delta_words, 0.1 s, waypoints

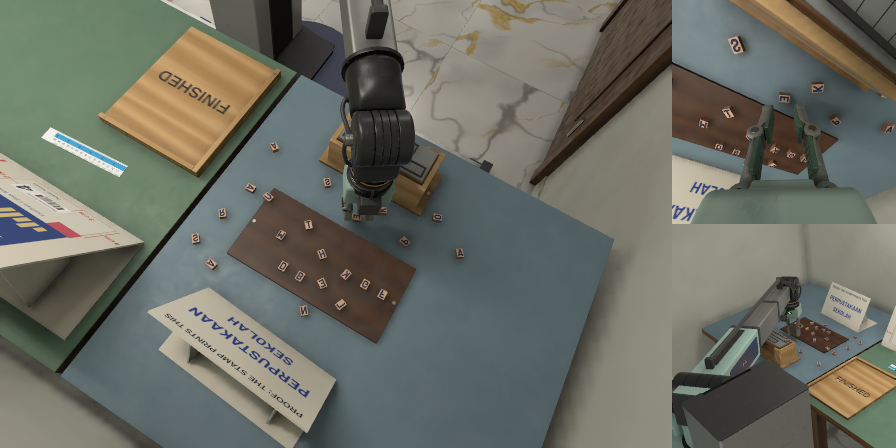R 90 692 305, 0 100 0, 100 0 2, 26. Camera 743, 7 92 37, 100 -7 0

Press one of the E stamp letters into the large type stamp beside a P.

R down 10 near 1 cw 7
